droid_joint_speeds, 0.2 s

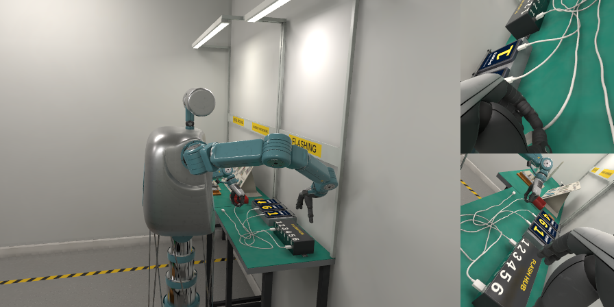R joints -65 136 41 81 165 -53 -95, 488 -231 211, 0 12 -99, 1 99 12, 96, tips 15 -12 123, 21 106 124, 4 106 125. L joints -3 34 13 100 -113 80 126, 362 357 29, -6 -3 -100, -64 77 1, 0, tips 17 -38 106, 19 -52 108, 7 -45 63. Torso joints 404. Base. Camera -133 -1401 706, 24 95 -19, 97 -24 2

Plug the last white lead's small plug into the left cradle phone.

[0.00, 0.00, 0.00, 0.00, 0.00, 0.00, 0.00, 0.00, 0.000, 0.000, 0.000, 0.000, 0.000, 0.000, 0.000, 0.000, 0.000, 0.52, 0.20, -0.35, -0.59, 0.38, 0.34, -0.70, 0.99, 0.000, 0.000, 0.000, 0.000, 0.000, 0.000, 0.000, 0.000, 0.000, 0.000, 0.000, 0.000, 0.00]
